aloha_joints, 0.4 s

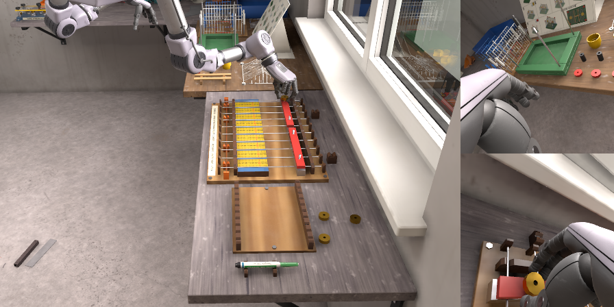R joints 13 0 71 -36 -79 85, 486 -374 49, -1 1 -100, 18 -98 -1, 28, tips 16 25 124, 22 68 126, 5 68 126, -12 42 57, -28 40 52. L joints 2 27 112 23 -75 10, 487 387 190, 0 0 -100, -100 0 0, 96, tips 15 12 123, 26 -105 124, 5 -106 125, -16 -106 122, -40 -102 103. Torso joints 571. Base. Camera -790 -1170 743, 65 54 -53, 63 -77 -1
[0.027, 0.472, 1.955, 0.396, -1.303, 0.175, 1.00, 0.015, 0.012, 0.123, 0.026, -0.105, 0.124, 0.005, -0.106, 0.125, -0.016, -0.106, 0.122, -0.040, -0.102, 0.103, 0.225, 0.004, 1.244, -0.636, -1.386, 1.479, 0.29, 0.016, 0.025, 0.124, 0.022, 0.068, 0.126, 0.005, 0.068, 0.126, -0.012, 0.042, 0.057, -0.028, 0.040, 0.052, 0.571, 0.000, 0.000, 0.000]

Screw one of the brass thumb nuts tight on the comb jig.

[0.026, 0.472, 1.956, 0.394, -1.302, 0.175, 1.00, 0.015, 0.012, 0.123, 0.026, -0.105, 0.124, 0.005, -0.106, 0.125, -0.016, -0.106, 0.122, -0.040, -0.102, 0.103, 0.029, 0.141, 1.524, -0.214, -1.003, 0.607, 0.29, 0.015, 0.025, 0.124, 0.022, 0.068, 0.126, 0.005, 0.068, 0.126, -0.011, 0.040, 0.066, -0.027, 0.038, 0.059, 0.571, 0.000, 0.000, 0.000]
